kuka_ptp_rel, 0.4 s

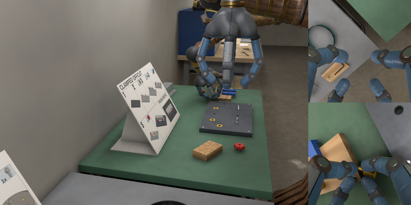R joints 35 81 -109 98 92 -99 53, 552 -200 849, -39 -29 -87, 88 15 -44, 17, tips 0 -17 175, 20 -3 178, -1 19 177, -24 -1 179. L joints 0 99 77 106 -102 -100 -18, 439 679 1184, 0 0 -100, 0 -100 0, 60, tips 0 40 179, 40 0 179, 0 -40 179, -39 0 179. Torso joints 331. Base. Camera 395 1501 1397, 27 -91 -33, -96 -28 -1

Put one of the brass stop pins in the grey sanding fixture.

R: PTP_REL {A1 -1.20, A2 0.07, A3 0.37, A4 -3.20, A5 0.15, A6 -0.22, A7 -2.12}
R: GRIP(0.6)
L: GRIP(59.6)
